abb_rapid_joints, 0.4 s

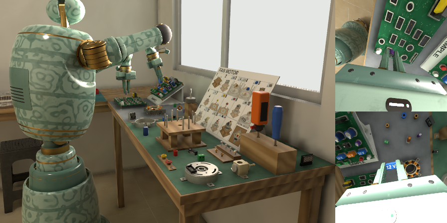R joints 120 24 -108 89 -122 97 64, 603 -138 180, 28 -16 -95, -50 -87 0, 27. L joints 78 17 -63 90 119 -139 4, 530 75 94, 0 1 -100, 92 -39 0, 12. Torso joints 239. Base. Camera -632 -1213 389, 75 62 -24, 64 -77 -1
T_ROB_R: MoveAbsJ [120.0,23.7,-107.9,88.7,-121.7,97.0,64.5], vmax, fine, tool0;
T_ROB_R: g_MoveTo 26.6;
T_ROB_L: MoveAbsJ [78.5,17.3,-63.1,90.1,118.9,-138.8,3.7], vmax, fine, tool0;
T_ROB_L: g_MoveTo 12.2;
Set_torso [239.2];
Set_base [0.0,0.0,0.0];

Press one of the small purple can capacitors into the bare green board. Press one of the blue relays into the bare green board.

T_ROB_R: MoveAbsJ [120.0,23.8,-107.9,88.8,-121.7,96.9,64.5], vmax, fine, tool0;
T_ROB_R: g_MoveTo 1.0;
T_ROB_L: MoveAbsJ [78.5,17.2,-63.2,90.0,118.9,-138.8,3.7], vmax, fine, tool0;
T_ROB_L: g_MoveTo 0.2;
Set_base [11.1,13.5,-0.4];
